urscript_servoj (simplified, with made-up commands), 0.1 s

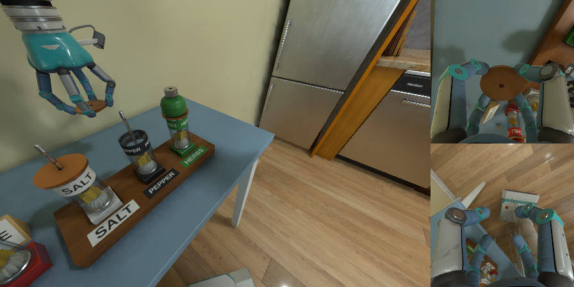R joints 77 110 -70 131 -71 85 76, 296 -413 1124, -1 0 -100, -80 59 1, 49, tips 0 -31 123, 32 0 123, 0 32 123, -32 0 123. L joints 85 46 -89 89 -86 73 -15, 497 181 981, 0 0 -100, 28 -96 0, 51, tips 0 31 122, 32 0 122, 0 -33 122, -32 0 122. Torso joints 527. Base. Head -13 42. Camera 158 -18 1127, 73 -16 -67, -22 -98 0
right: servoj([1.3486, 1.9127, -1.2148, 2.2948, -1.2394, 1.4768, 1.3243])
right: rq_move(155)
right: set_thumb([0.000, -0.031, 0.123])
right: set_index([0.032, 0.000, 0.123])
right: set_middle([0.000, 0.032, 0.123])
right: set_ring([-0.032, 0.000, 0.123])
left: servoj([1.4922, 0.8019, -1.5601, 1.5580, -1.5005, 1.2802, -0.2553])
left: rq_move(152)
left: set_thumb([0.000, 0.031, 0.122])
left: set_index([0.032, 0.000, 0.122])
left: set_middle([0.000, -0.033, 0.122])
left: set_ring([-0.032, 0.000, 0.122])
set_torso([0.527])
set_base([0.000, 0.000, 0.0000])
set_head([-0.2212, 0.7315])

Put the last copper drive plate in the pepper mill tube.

right: rq_move(154)
left: servoj([1.5533, 0.8137, -1.5287, 1.6898, -1.4707, 1.3200, -0.1395])
left: rq_move(181)
left: set_thumb([0.000, 0.023, 0.119])
left: set_index([0.018, 0.000, 0.118])
left: set_middle([0.000, -0.019, 0.119])
left: set_ring([-0.018, 0.000, 0.118])
set_base([0.000, 0.000, 0.0004])
set_head([-0.2217, 0.7288])
